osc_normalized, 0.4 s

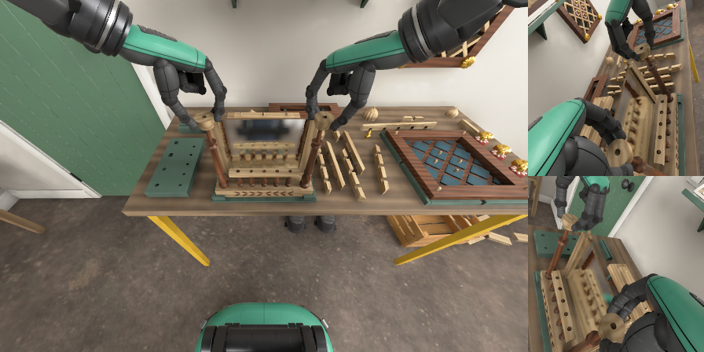R 462 -110 241, 0 12 -99, 70 71 8, 28, tips 15 25 124, 23 68 126, 6 67 125, -10 43 56, -22 42 50. L 459 106 244, -1 -9 -100, -57 82 -7, 27, tips 16 -24 124, 24 -66 125, 6 -67 125, -10 -43 56, -22 -42 51. Base. Head 0 38. Camera 181 0 422, 63 0 -78, 0 -100 0

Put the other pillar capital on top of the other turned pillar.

[-0.004, 0.001, -0.059, 0.000, 0.000, 0.000, 0.74, 0.000, 0.000, 0.000, 0.000, 0.000, 0.000, 0.000, 0.000, 0.000, 0.000, 0.000, 0.000, 0.000, 0.000, 0.000, 0.002, 0.000, -0.057, 0.000, 0.000, 0.000, 0.73, 0.000, 0.000, 0.000, 0.000, 0.000, 0.000, 0.000, 0.000, 0.000, 0.000, 0.000, 0.000, 0.000, 0.000, 0.000, 0.000, 0.000, 0.000, 0.000, 0.000]
